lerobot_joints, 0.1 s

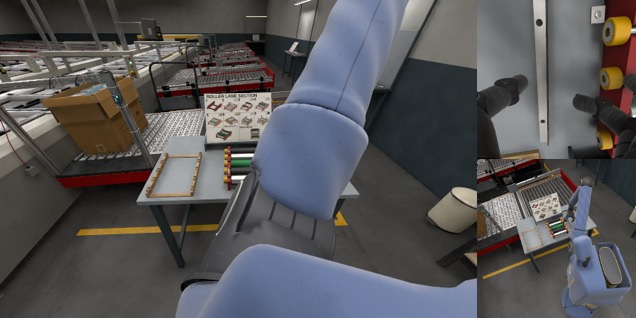R joints 21 136 -96 112 -12 25 71, 54 -893 66, 9 3 -100, 98 17 9, 91, tips 0 -50 176, 15 94 168, -15 32 161. Torso joints 673. Base. Head -74 37. Camera 79 -92 653, 22 -77 -60, -96 -28 0
{"j1.pos": 20.5, "j2.pos": 135.9, "j3.pos": -95.7, "j4.pos": 111.5, "j5.pos": -12.4, "j6.pos": 24.5, "j7.pos": 70.8, "grip.pos": 59, "thumb_x.pos": 0.0, "thumb_y.pos": -50.0, "thumb_z.pos": 176.3, "index_x.pos": 15.2, "index_y.pos": 94.1, "index_z.pos": 167.7, "middle_x.pos": -15.2, "middle_y.pos": 32.1, "middle_z.pos": 160.9, "t1.pos": 673.3, "forward.pos": 0.0, "left.pos": 0.0, "turn_left.pos": 0.0, "pan.pos": -73.8, "tilt.pos": 36.7}

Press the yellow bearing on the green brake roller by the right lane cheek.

{"j1.pos": 19.7, "j2.pos": 134.9, "j3.pos": -96.6, "j4.pos": 111.8, "j5.pos": -12.4, "j6.pos": 22.9, "j7.pos": 68.3, "grip.pos": 43, "thumb_x.pos": 0.0, "thumb_y.pos": -37.7, "thumb_z.pos": 161.4, "index_x.pos": 15.2, "index_y.pos": 71.6, "index_z.pos": 178.2, "middle_x.pos": -15.2, "middle_y.pos": 28.1, "middle_z.pos": 159.8, "t1.pos": 672.6, "forward.pos": -0.3, "left.pos": 0.0, "turn_left.pos": -0.1, "pan.pos": -73.8, "tilt.pos": 36.7}
